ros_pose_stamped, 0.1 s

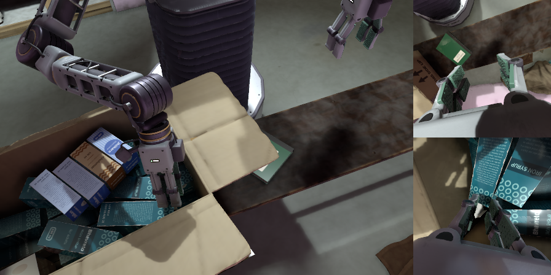R 706 -284 722, 43 -7 -90, -84 33 -43, 25. L 555 218 861, 0 0 -100, 0 100 0, 70. Camera 1016 -269 1356, -55 14 -82, 33 94 -6
right_pose: {position: {x: 0.7058, y: -0.2841, z: 0.7218}, orientation: {x: -0.556, y: 0.800, z: -0.156, w: 0.162}}
right_gripper: {position: 0.0246}
left_pose: {position: {x: 0.5552, y: 0.2179, z: 0.8607}, orientation: {x: 0.000, y: 1.000, z: 0.000, w: 0.001}}
left_gripper: {position: 0.0701}

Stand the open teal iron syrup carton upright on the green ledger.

right_pose: {position: {x: 0.7064, y: -0.2847, z: 0.7081}, orientation: {x: -0.556, y: 0.800, z: -0.156, w: 0.163}}
